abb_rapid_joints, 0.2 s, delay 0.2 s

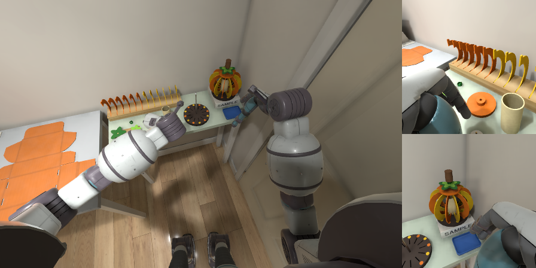R joints 10 13 1 133 15 -93 49, 537 -196 211, 12 46 -88, 88 -46 -12, 119, tips 21 -14 152, 30 130 154, 6 130 155. L joints 32 32 -53 114 -8 -105 127, 583 159 76, 39 -10 -92, -32 -95 -3, 28, tips 22 -22 153, 22 -87 154, 9 -54 92. Torso joints 553. Base. Camera 116 -4 757, 51 -3 -86, -6 -100 0
T_ROB_R: MoveAbsJ [10.3,12.9,0.5,133.4,15.3,-92.9,49.2], vmax, fine, tool0;
T_ROB_R: g_MoveTo 119.0;
T_ROB_R: Set_thumb [21.3,-13.6,151.9];
T_ROB_R: Set_index [29.9,129.6,153.6];
T_ROB_R: Set_middle [5.7,130.2,154.5];
T_ROB_L: MoveAbsJ [31.8,32.0,-53.0,114.4,-8.4,-105.3,126.9], vmax, fine, tool0;
T_ROB_L: g_MoveTo 27.9;
T_ROB_L: Set_thumb [21.7,-22.4,153.1];
T_ROB_L: Set_index [22.5,-86.9,154.3];
T_ROB_L: Set_middle [8.5,-54.5,91.9];
Set_torso [553.4];
Set_base [0.0,0.0,0.0];

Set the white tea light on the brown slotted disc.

T_ROB_R: MoveAbsJ [10.1,12.9,0.5,133.3,15.3,-92.8,49.2], vmax, fine, tool0;
T_ROB_L: MoveAbsJ [30.4,27.9,-52.7,108.0,-13.7,-106.2,134.0], vmax, fine, tool0;
T_ROB_L: g_MoveTo 19.8;
T_ROB_L: Set_thumb [21.8,-25.6,153.3];
T_ROB_L: Set_index [22.2,-89.8,154.6];
T_ROB_L: Set_middle [8.5,-54.5,92.1];
Set_torso [554.3];
Set_base [0.1,0.1,0.0];
